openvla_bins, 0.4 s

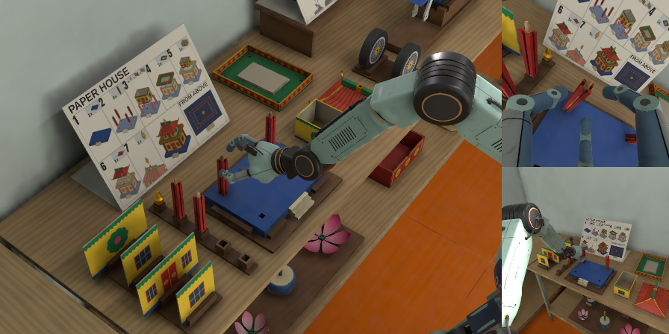R -41 -7 1729, -70 4 71, 56 -58 58, 56, tips 0 -36 147, 31 18 147, -31 18 147. Base. Camera 1394, 0 -69 -72

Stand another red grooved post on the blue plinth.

142 134 99 126 130 127 100 128 128 128 128 128 128 128 128 128 128 128 128
